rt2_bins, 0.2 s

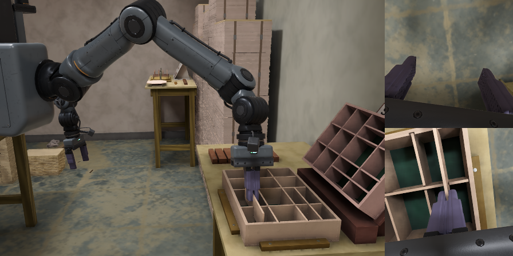R -118 -818 919, -24 -8 -97, -31 95 0, 3. L 390 -5 747, 1 -14 -99, -100 -1 -1, 94. Base. Camera -871 -855 1291, 94 23 -26, 24 -97 -1

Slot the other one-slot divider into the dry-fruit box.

0 128 128 124 128 128 128 255 128 128 128 128 128 128 0 128 128 128
